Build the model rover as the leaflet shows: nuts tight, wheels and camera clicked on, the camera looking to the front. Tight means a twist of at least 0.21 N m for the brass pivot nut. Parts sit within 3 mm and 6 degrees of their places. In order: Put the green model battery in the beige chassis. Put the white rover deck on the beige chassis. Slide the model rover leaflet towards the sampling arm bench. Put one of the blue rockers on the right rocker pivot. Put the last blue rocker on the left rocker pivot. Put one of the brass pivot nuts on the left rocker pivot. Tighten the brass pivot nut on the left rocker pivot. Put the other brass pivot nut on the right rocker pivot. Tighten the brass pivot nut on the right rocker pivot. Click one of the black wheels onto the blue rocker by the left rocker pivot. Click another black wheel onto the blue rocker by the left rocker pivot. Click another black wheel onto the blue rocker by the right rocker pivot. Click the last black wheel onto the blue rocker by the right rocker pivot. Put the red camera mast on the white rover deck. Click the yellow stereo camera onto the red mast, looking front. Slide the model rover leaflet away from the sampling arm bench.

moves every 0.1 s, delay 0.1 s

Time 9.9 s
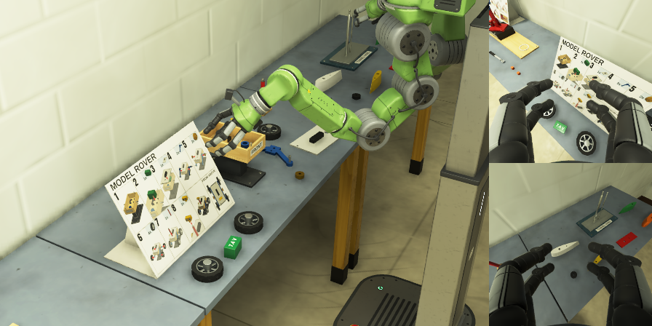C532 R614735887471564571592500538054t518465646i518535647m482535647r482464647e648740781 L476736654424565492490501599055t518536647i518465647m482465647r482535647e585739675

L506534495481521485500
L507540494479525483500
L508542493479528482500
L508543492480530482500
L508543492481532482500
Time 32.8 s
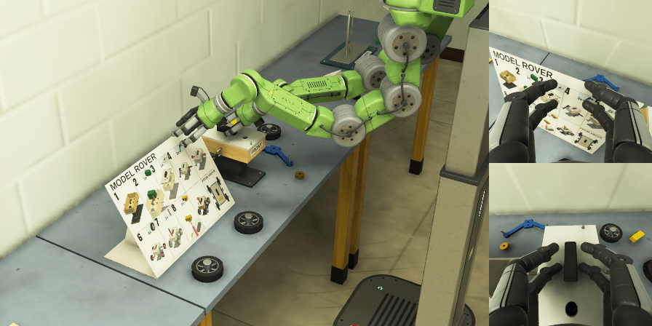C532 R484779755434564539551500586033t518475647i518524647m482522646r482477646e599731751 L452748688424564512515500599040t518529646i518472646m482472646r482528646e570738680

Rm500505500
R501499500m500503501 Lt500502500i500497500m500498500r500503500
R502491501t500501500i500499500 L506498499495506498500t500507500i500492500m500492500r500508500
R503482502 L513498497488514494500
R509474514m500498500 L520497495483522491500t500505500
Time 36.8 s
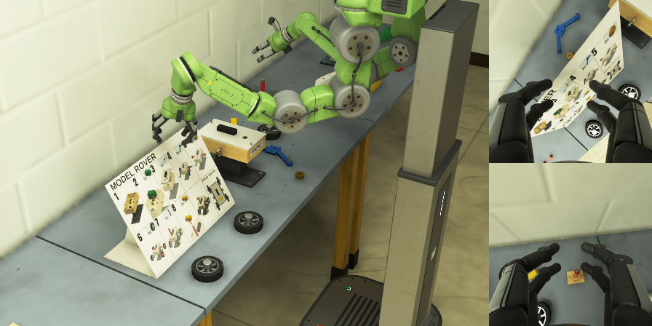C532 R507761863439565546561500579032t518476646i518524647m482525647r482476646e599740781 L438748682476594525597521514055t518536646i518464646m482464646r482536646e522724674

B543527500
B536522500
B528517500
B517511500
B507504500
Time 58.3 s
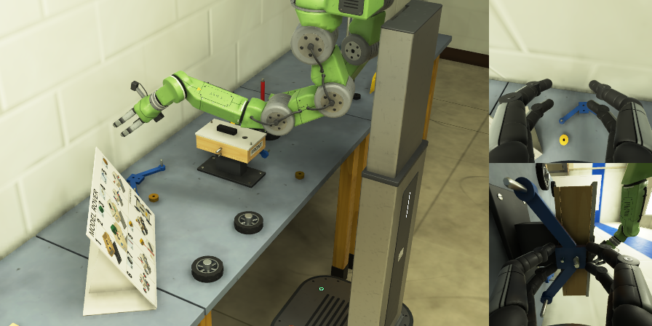C532 R495795770448500415500400500046t518469646i518531646m482531646r482469646e575751781 L406760724430565531540500591056t518536647i518464647m482464647r482536647e523732685

Rt500497500i500502500m500502500r500497500
Rt500495500i500505500m500505500r500495500
Rm500504500r500495500
Rt500497500
R502499501 L501496500t500503500i500498500m500497500r500503500
R506500509 L503482500t500504500i500496500m500496500r500504500
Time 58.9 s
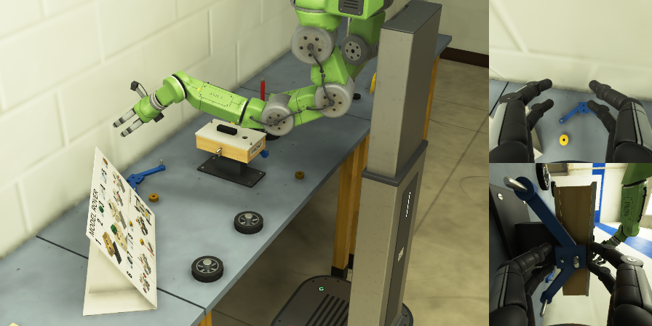C532 R496795770448500414500400500056t518464646i518536646m482536646r482464646e575751781 L406760724430565531540500591056t518536647i518464647m482464647r482536647e523732685

R512499520500501499500i500500501 L505465501500501500500
R516496533499505491500 L507449502
R518492541498510481500 L509440503500502500500
R516488544496515474500 L509434502
R512485544494519471500m500501501 L509434502500502500500e482485505
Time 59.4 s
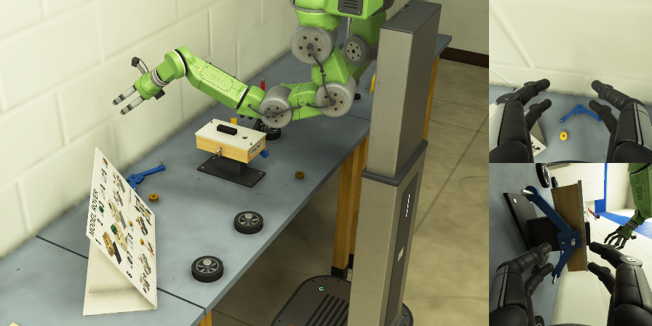C532 R502794785441509420482402503057t518464646i518537647m482536646r482464646e579751782 L408738726431564532542500591063t518539647i518460647m482461647r482539647e522726685

R508483544492522471500e510497494 L509434502e477487507
R506483544491523472500e512497491 L508435502500502499500e474484509
R505484544490524474500e507501494 L510437503e474480509
R506483545490526475500e505502497 L515443505500502500500e478482509
R506483544489527478500 L520480506e498500505
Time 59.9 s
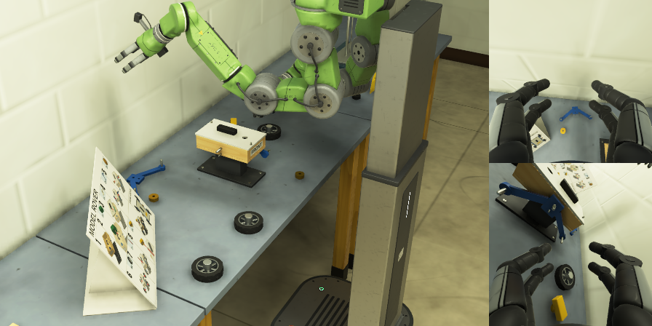C532 R505786809424533444444424533057t518464646i518537647m482537647r482463646e587750777 L413705727431564534545500590063t518539647i518460647m482461647r482539647e511718689

R507482543489529480500 L522521507500502500500
R507483542489530482500 L520551506
R507483543488531483500 L515559504
R506483543488532485500 L510556503500501500500
R504483544488533487500 L508549502500502500500
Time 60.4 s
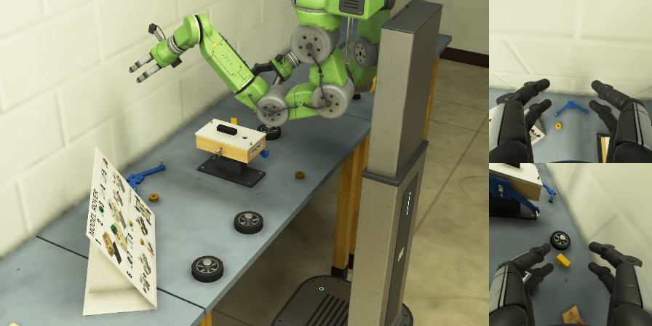C532 R508778833418552477451455575057t518464646i518536647m482537647r482463646e590748776 L422720730432564536546500589063t518539647i518460647m482461647r482539647e520727688

R504484544489534490500 L506537501
R505484543489534492500 L505526501
R506484542490535494500 L503513500
R505484543490536496500
R505484543491536498500
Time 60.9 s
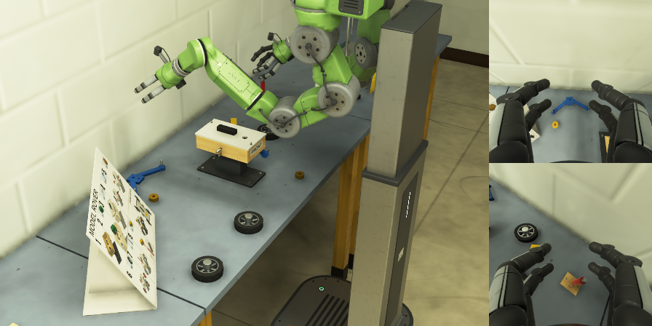C532 R511770859426565518507481598057t518464646i518536647m482537647r482463646e588744779 L424735731432564537548500588063t518539647i518460647m482461647r482539647e529734685

R504484543492536500500 L501500499
R504485543494536502500
R503485542495536504500
R503486538496533506500
R503488531497527506500
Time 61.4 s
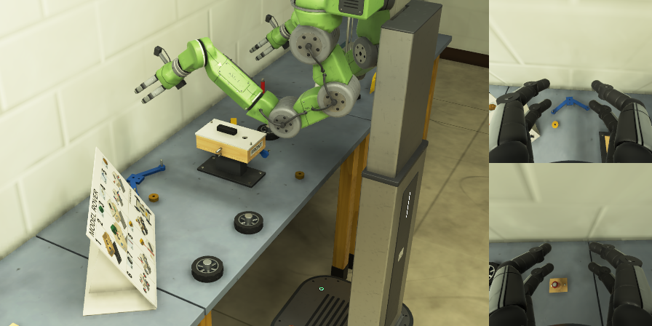C532 R514762883444566550564495577057t518464646i518536647m482537647r482463646e584741785 L424735731433564537548500588063t518539647i518460647m482461647r482539647e529734685

R502492523499520505500
R501494516500515503500
R501497508500508501500
Re500493499
hold
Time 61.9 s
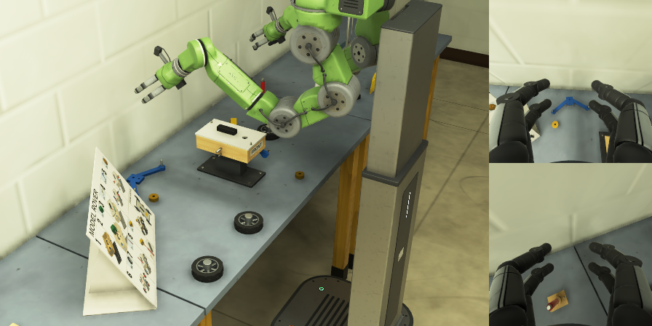C532 R515760891453564561579500561057t518464646i518536647m482537647r482463646e581739788 L424735731433564537548500588063t518539647i518460647m482461647r482539647e529734685

hold
hold
hold
R500500498
hold
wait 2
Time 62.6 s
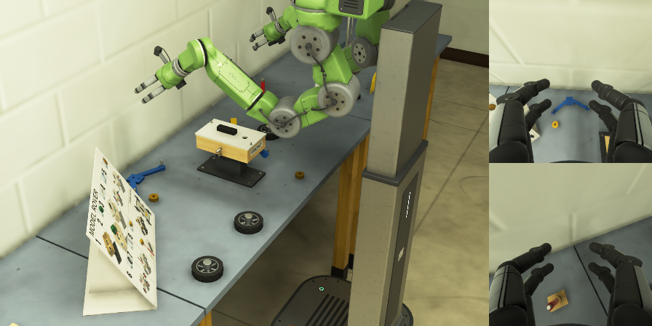C532 R515760891453564561579500561057t518464646i518536647m482537647r482463646e581738787 L424735731433564537548500588063t518539647i518460647m482461647r482539647e529734685

B502504500
B506514500
B512529500
B518542500
B521550500
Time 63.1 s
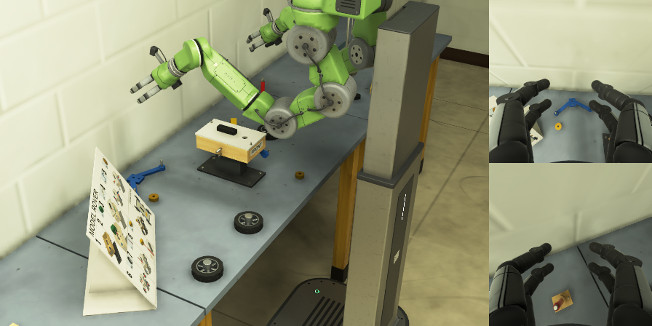C532 R510760887453564561579501561057t518464646i518536647m482537647r482463646e576738784 L419734728432564536548501588063t518539647i518460647m482461647r482539647e524734681

B521551500
B519545499
R504500502500501501500 B514534499
B508518500
hold
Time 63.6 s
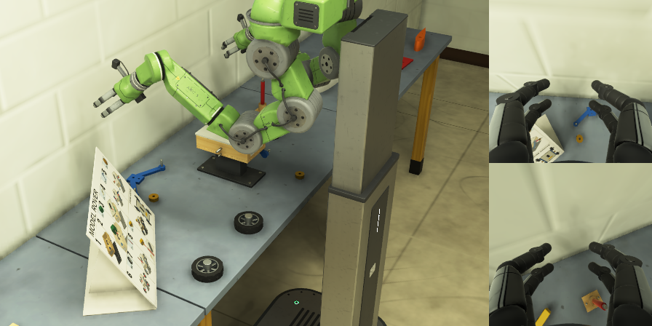C532 R487759870454564562580499560057t518464646i518536647m482537647r482463646e556738768 L396736710433564537548499588063t518539647i518460647m482461647r482539647e503734666

hold
hold
hold
hold
hold
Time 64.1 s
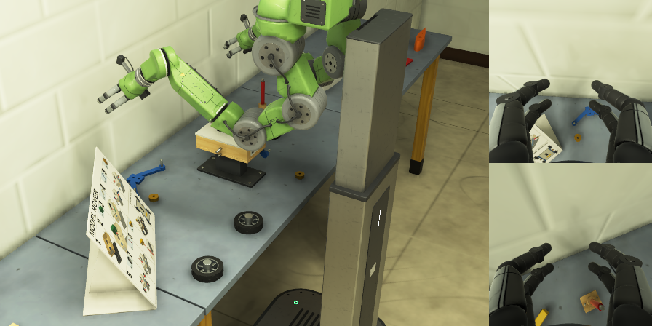C532 R490760872453564561580500560057t518464646i518536647m482537647r482463646e555739768 L399734713432564537548501588063t518539647i518460647m482461647r482539647e502734666

hold
hold
hold
hold
R501500500 L501500500
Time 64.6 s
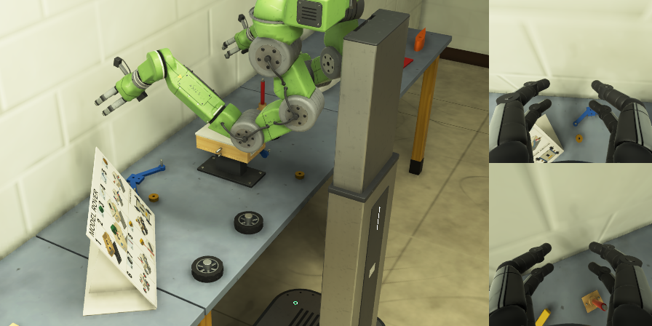C532 R488760871454564561580500560057t518464646i518536647m482537647r482463646e555739768 L398735712433564537548500588063t518539647i518460647m482461647r482539647e502734665

R499505499e499505501 L499506499e499505500
R499512498e499514501 L499514498e499514500
R500521498e500521500 L500521498e500521500
R501526499e500523499 L501526499e501524500
R502526499e500523499 L502526499e501524499
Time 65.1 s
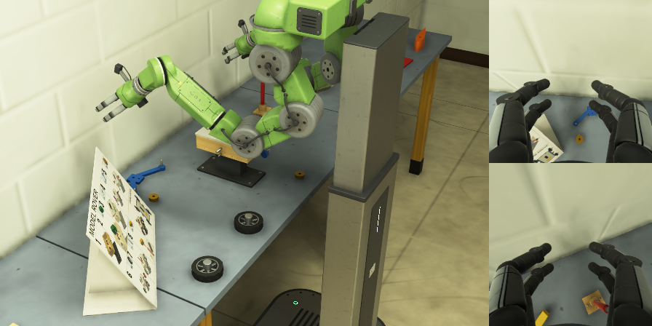C532 R488767871454564561580500560057t518464646i518536647m482537647r482463646e555743768 L398742712433564537548500588063t518539647i518460647m482461647r482539647e502739665

R502523499e500523500 L502523499e500523500
R501521499e499523501 L501521499e499522500
R500518499e499522502 L500518499e498521501
R500511499e499517502 L500512499e497517501
R500503500
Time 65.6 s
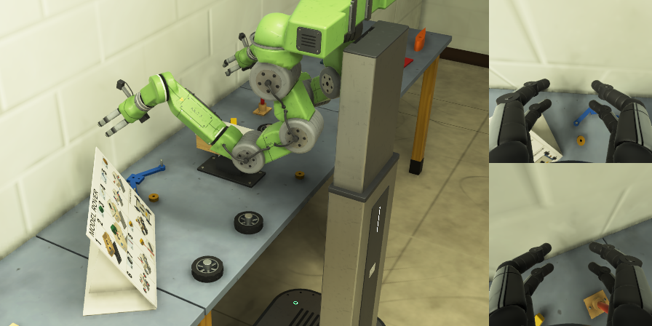C532 R488779871454564561580500560057t518464646i518536647m482537647r482463646e555756767 L398754712433564537548500588063t518539647i518460647m482461647r482539647e503751665

L501500499
hold
hold
hold
L515500503492506498500
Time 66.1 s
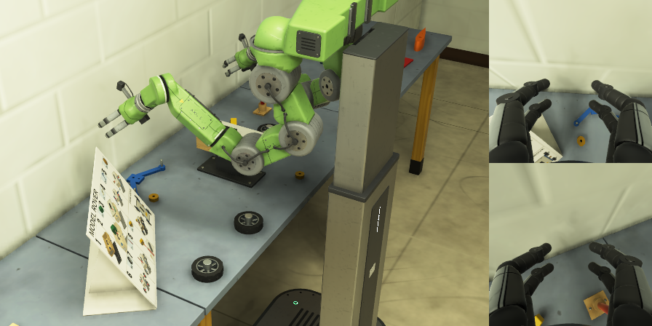C532 R488779871454564561580500560057t518464646i518536647m482537647r482463646e555757768 L398754712433564537548500588063t518539647i518460647m482461647r482539647e502753665

L530501508484512497500
L538508515477518495500
L537518521474523494500
L523532526473526492500
L506544528474528491500
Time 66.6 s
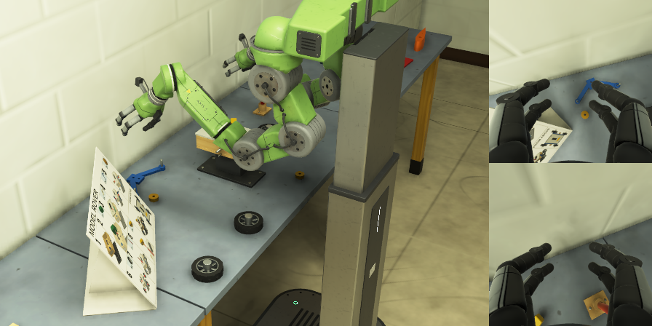C532 R488779871454564561580500560057t518464646i518536647m482537647r482463646e555757768 L413760719447579529571523567063t518540647i518460647m482461647r482539647e504751667

L494550528476529489500
L489550527479529489500
L486549526481530488500
L486549525483531488500
L486549525485532487500
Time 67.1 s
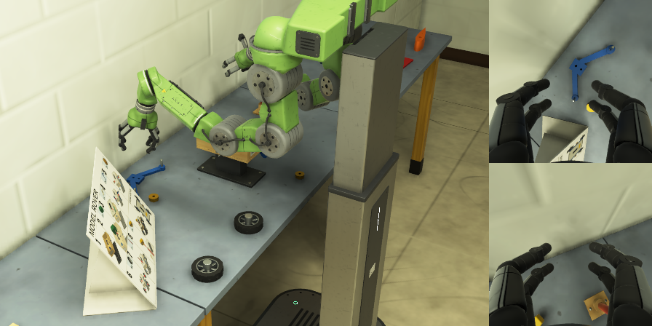C532 R488779871454564561580500560057t518464646i518536647m482537647r482463646e555757768 L409786733476596513597522511063t518540647i518460647m482461647r482539647e488747680

Re499499501 L487547523488530487500e457487533
L490538517492524489500
L494529510495517492500
L497520504498511496500
L500516500499506498500
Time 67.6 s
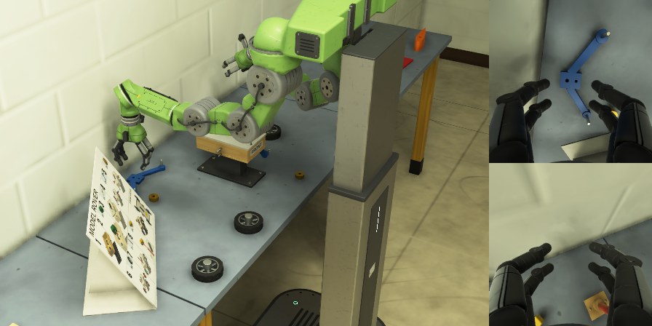C532 R488779872454564561580500560057t518464646i518536647m482537647r482463646e555757768 L405807742500600500594500467063t518540647i518460647m482461647r482539647e468739695

L501509498
hold
L500500499501500501500
hold
hold
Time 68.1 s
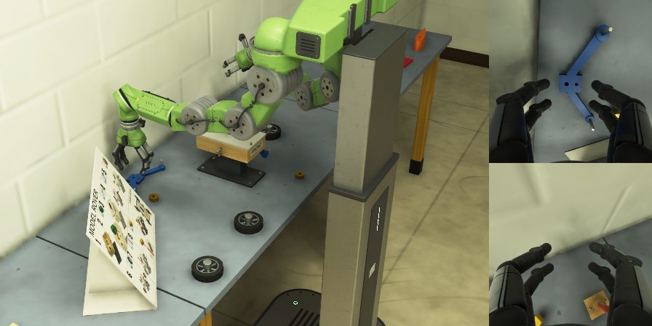C532 R488779871454564561580500560057t518464646i518536647m482537647r482463646e555757767 L405811742500600500593500463063t518540647i518460647m482461647r482539647e467739697

L501499499
hold
L501504499
L501514499
L501521498
L501522499
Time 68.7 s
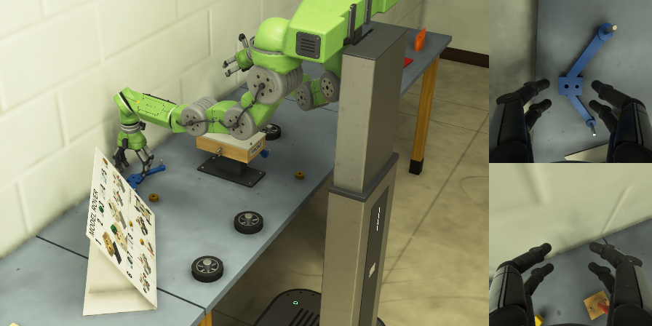C532 R488779871454564561580500560057t518464646i518536647m482537647r482463646e555757768 L405815742500600500593500464063t518540647i518460647m482461647r482539647e467740697

L500518499
L501514499
L501507499
L501503499
hold
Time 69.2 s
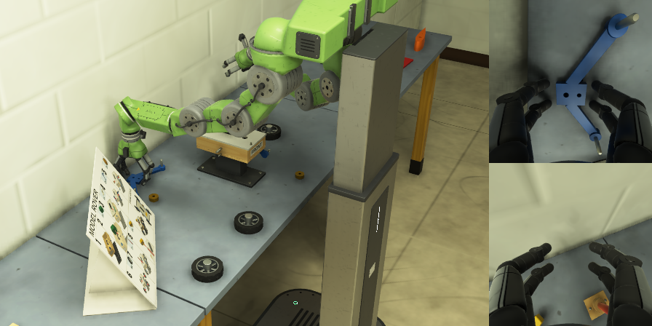C532 R488779871453564561580500560057t518464646i518536647m482537647r482463646e555757768 L404821742500600500593500464063t518540647i518460647m482461647r482540646e465741698

Lm500499500
Lm500498500
Lt500494500i500505500m500505500r500494500
Lt500489500i500511500m500511500r500489500
Lt500497500i500505500m500505500r500495500
Lt500494498i500512498m500512498r500488498
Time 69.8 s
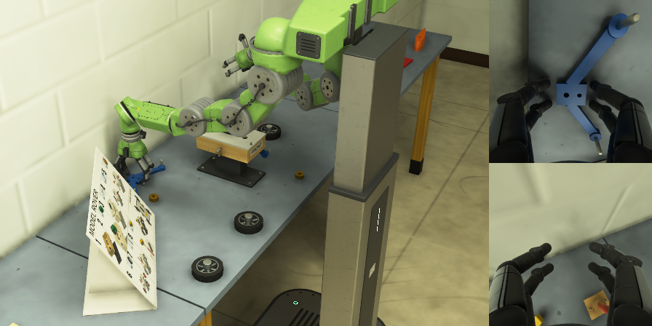C532 R488779871454564561580500560057t518464646i518536647m482537647r482463646e555757768 L404821742500600500593500464055t518534647i518463647m482464647r482538646e465741698

Lt500488497i500518496m500519496r500481496
Lt500486497i500520495m500520495r500479496
hold
Li500516496
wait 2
L503491498501502499500
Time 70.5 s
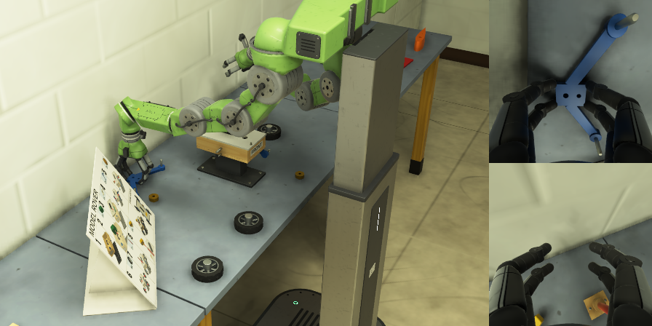C532 R488779871454564561580500560057t518464646i518536647m482537647r482463646e555757768 L404822742500600500593500464043t518530646i518471646m482471646r482530646e465741698

L504479498504505498500
L509467500511512495500
L517463500518520492500
L522464500522525492500
L526467501524526493500
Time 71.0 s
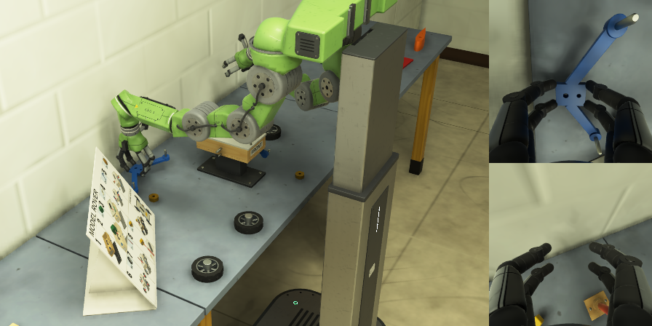C532 R488779871454564561580500560057t518464646i518536647m482537647r482463646e555757768 L408811743507599513586501449043t518530646i518471646m482471646r482530646e468742692

L530473498525526495500
Re499499501 L534479494527525496500e516516475
L537485490528524498500
L538488486529522500500
L539492483530521501500
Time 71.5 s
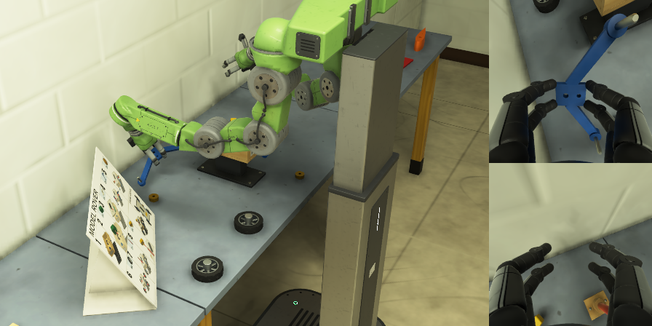C532 R488779871453564561580500560057t518464646i518536647m482537647r482463646e555757768 L427797742528581551553531421043t518530646i518471646m482471646r482530646e480751676

L539495482530520502500
L538499481531518504500
L537500481532516506500
L538501480533514507500
L538501480533513508500
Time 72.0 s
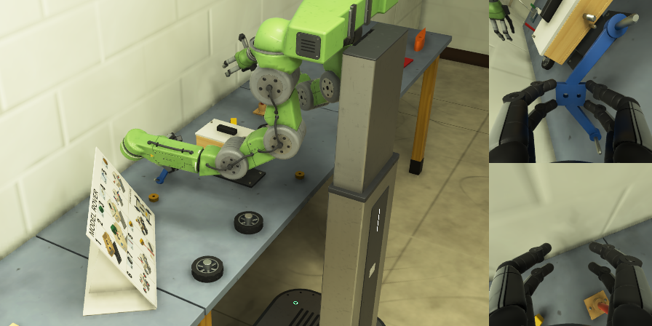C532 R488779871453564561580500560057t518464646i518536647m482537647r482463646e555757768 L444795734542553574528570434043t518530646i518471646m482471646r482530646e492758667

L539502481534511508500
L538502482534508509500
L535502486531505508500
L530502492526504507500
L523501500519503506500
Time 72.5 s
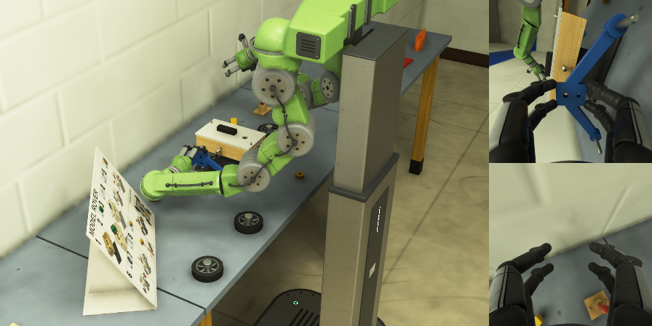C532 R488779871454564561580500560057t518464646i518536647m482537647r482463646e555757768 L463795726549514586507598481043t518530646i518471646m482471646r482530646e506765661

L515500506512501504500
L508500506506500502500
hold
hold
hold
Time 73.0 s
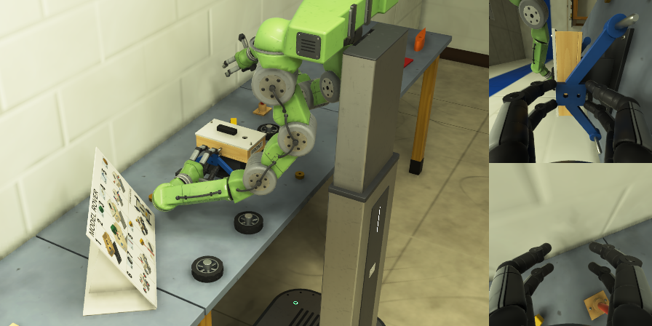C532 R488779871454564561580500560057t518464646i518536647m482537647r482463646e555757768 L470795727551500586500600500043t518530646i518471646m482471646r482530646e509767661

hold
hold
L500499499
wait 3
L501500500
L503500502
L504499504
L504499504
L504500504
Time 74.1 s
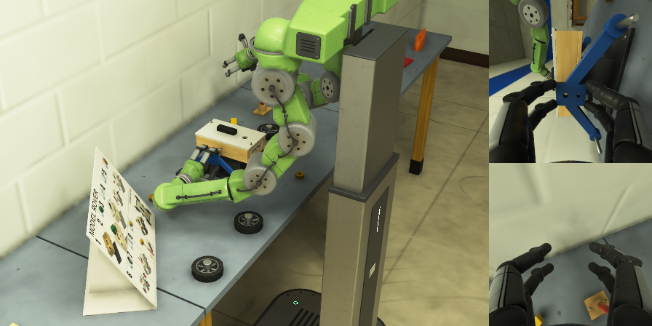C532 R488779871454564561580500560057t518464646i518536647m482537647r482463646e555757768 L471795728551500586500600500043t518530646i518471646m482471646r482530646e510767661

L504500504
L503499504
L503499504
L504499504
L504499504
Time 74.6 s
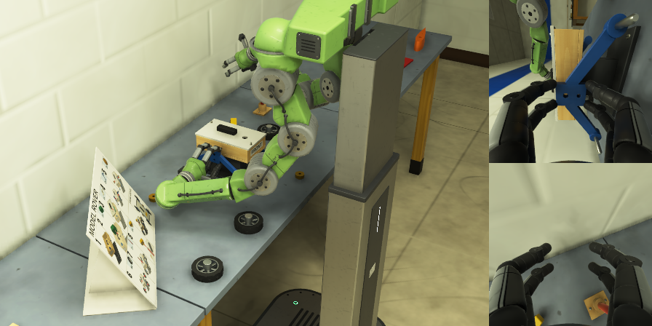C532 R488779871454564561580500560057t518464646i518536647m482537647r482463646e555757768 L472795731551500586500600500043t518530646i518471646m482471646r482530646e511767661

L504499504
L504500504
L504500504
L504499505
L504499505
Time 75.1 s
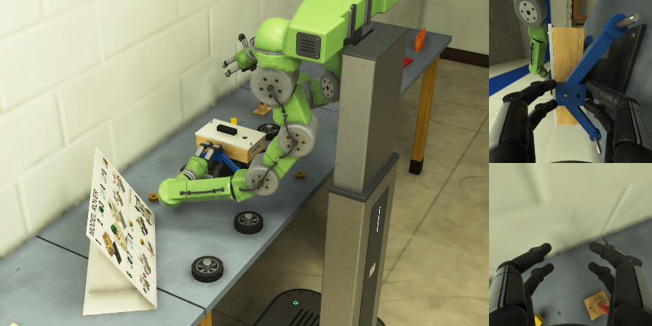C532 R488779871454564561580500560057t518464646i518536647m482537647r482463646e555757768 L474795733551500586500600500043t518530646i518471646m482471646r482530646e512767661

L504499504
L504499504
L504499504
L504500504
L504500504
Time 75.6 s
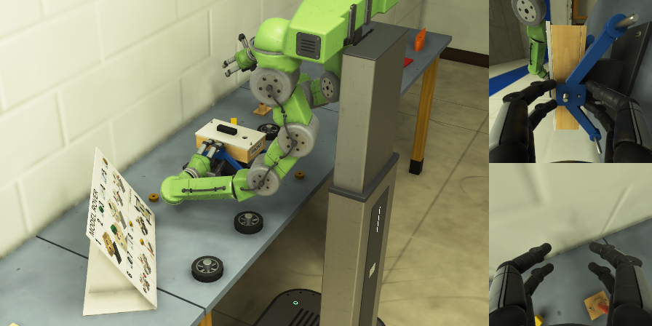C532 R488779871454564561580500560057t518464646i518536647m482537647r482463646e555757768 L476795736551500586500600500043t518530646i518471646m482471646r482530646e513767661

L504499504
L503499503
hold
hold
hold
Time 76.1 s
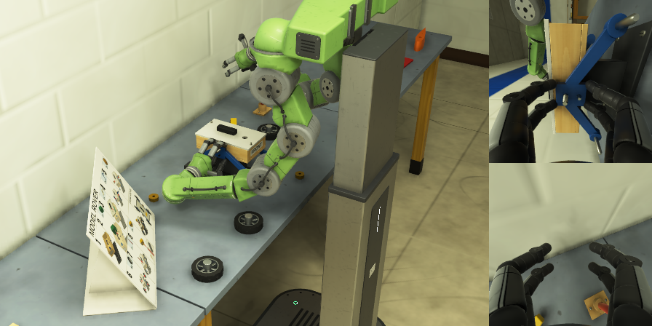C532 R488779871454564561580500560057t518464646i518536647m482537647r482463646e555757768 L477795738551500586500600500043t518530646i518471645m482471646r482530646e513767661

Lt500491498i500512498m500512498r500486497
L501499500t500497499i500504499m500504499r500495499
Lt500501500i500499500m500499500r500501500
L501499500t500501500i500499500m500499500r500501500
Lt500502500i500498500m500498500r500502500
L501500499t500502500i500498500m500498500r500502500
Lt500505500i500495500m500494500r500504500
Li500494500r500504500
Li500495501m500496501
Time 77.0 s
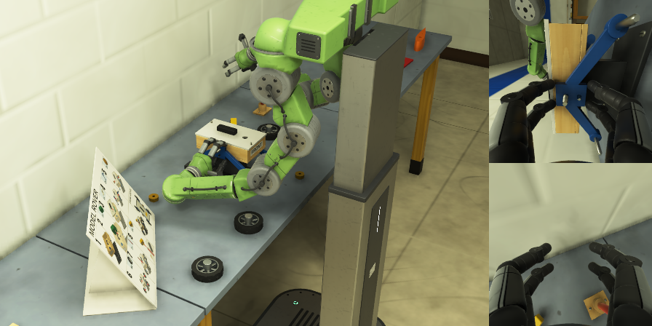C532 R488779871454564561580500560057t518464646i518536647m482537647r482463646e555757768 L477795738551500586500600500050t518534646i518468646m482468646r482534646e513767661

L500499498m500498501
L495499490
L489500481499500500500
L482500476490500496500
L478500476480499492500
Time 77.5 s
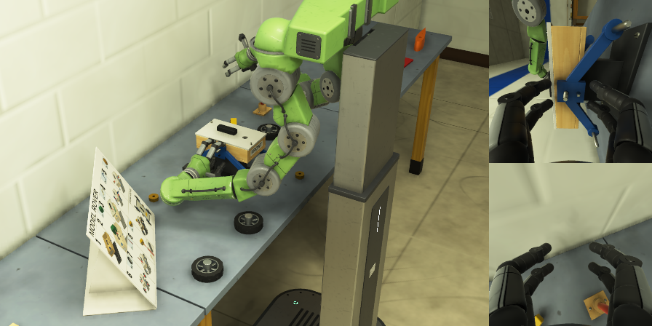C532 R488779871454564561580500560057t518464646i518536647m482537647r482463646e555757768 L475795734551500586500600500058t518537646i518463646m482463647r482537646e512767661

L477500480472497488500
L476501484467495486500
R501499499 L476502488466493486500
L476503490466490487500
L476503491466488488500
